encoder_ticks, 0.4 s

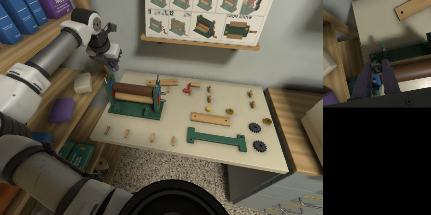R joints -81 97 80 90 87 81 -11, 762 315 205, 34 0 -94, 0 -100 0, 18. Torso joints 678. Base. Head 10 50. Camera 246 14 605, 64 12 -76, 18 -98 0
1129,3147,2953,3076,3039,2966,1928,18,678,0,0,2048,2167,2614

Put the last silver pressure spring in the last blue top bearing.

1065,3124,2962,3129,3047,2955,1943,0,678,0,0,2048,2166,2614
